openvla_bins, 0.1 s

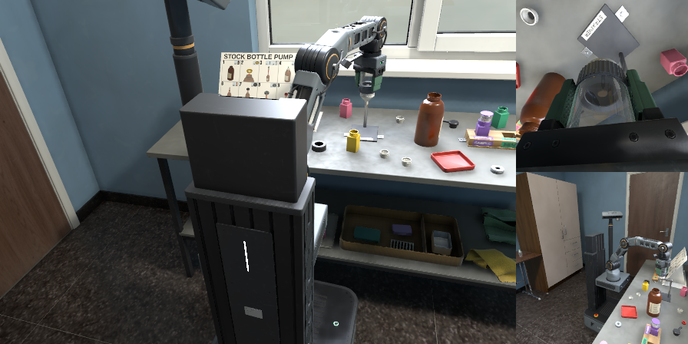R 382 -304 1309, 8 84 54, -61 -39 69, 56. Base. Camera 682, -7 -84 -54

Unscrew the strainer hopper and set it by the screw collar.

128 123 125 128 128 128 126 128 128 128
